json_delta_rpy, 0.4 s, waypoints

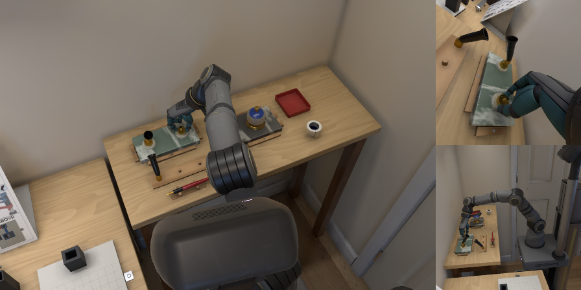R 540 32 40, 0 -1 -100, 49 87 -1, 10, tips 11 23 105, 13 54 105, 5 37 59. Base. Camera -182 220 941, 55 -23 -80, -41 -91 -2

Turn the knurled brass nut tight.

{"arm": {"position": {"x": -1.8, "y": 0.1, "z": -0.4}, "rotation": {"roll": 0.2, "pitch": -0.4, "yaw": -59.1}, "grip": 0.00, "thumb": {"thumb_x": 3.6, "thumb_y": 13.0, "thumb_z": -3.0}, "index": {"index_x": 1.6, "index_y": -9.5, "index_z": -2.8}, "middle": {"middle_x": 0.0, "middle_y": 0.0, "middle_z": -3.0}}, "base": {"forward": 0.1, "left": 0.0, "turn_left": 0.0}}
